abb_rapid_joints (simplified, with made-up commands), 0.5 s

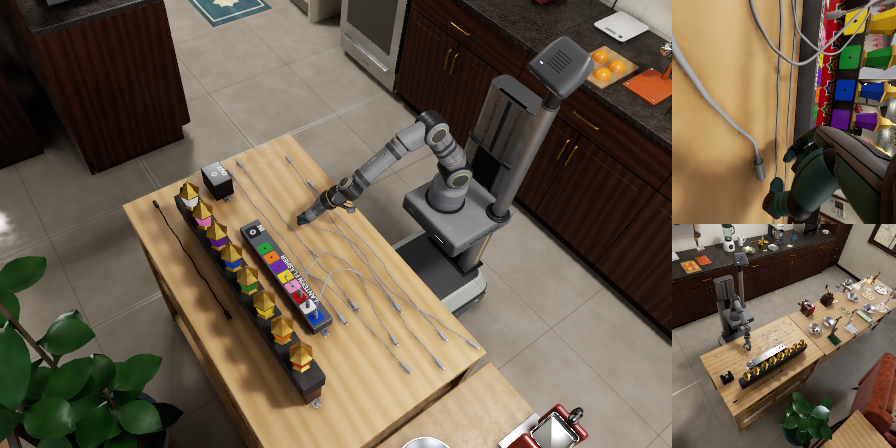R joints 23 24 15 100 -72 22 18, 580 -167 37, 8 -67 -74, 97 24 -11, 14, tips 14 21 90, 14 58 91, 5 37 63. Torso joints 415. Base. Camera 1178 745 1444, -38 -47 -80, -82 57 5
MoveAbsJ [22.6,24.5,14.6,100.5,-71.6,21.6,18.5], v10, fine, tool0;
g_MoveTo 13.9;
Set_thumb [13.8,20.8,90.3];
Set_index [14.3,57.5,91.3];
Set_middle [5.4,36.9,62.7];
Set_torso [415.2];
Set_base [0.0,0.0,0.0];

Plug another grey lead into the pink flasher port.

MoveAbsJ [21.2,27.9,11.2,100.2,-77.2,18.4,24.0], v50, fine, tool0;
g_MoveTo 12.8;
Set_thumb [13.8,21.2,90.2];
Set_index [14.3,56.7,91.4];
Set_middle [5.4,37.0,62.9];
Set_base [0.0,0.1,0.0];
